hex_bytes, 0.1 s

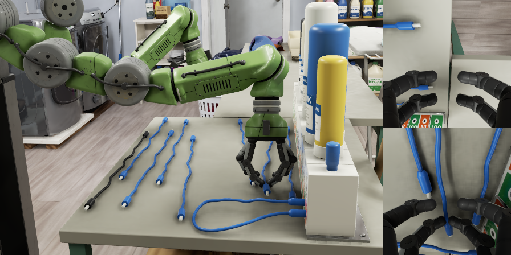R 147 437 998, -4 96 -27, 99 0 -16, 26, tips 18 -21 130, 18 21 130, -18 9 144, -18 -9 144. L 42 373 1604, 29 96 -5, 17 0 99, 26, tips 18 21 131, 18 -21 130, -18 -21 130, -18 21 130. Base. Camera 463, -1 29 96, 100 4 0

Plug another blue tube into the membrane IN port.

84A7E073F7BE80271BCA9800800800800800800800800800800800800800800800800800800C9A800800800800800800800800800800800800800800800
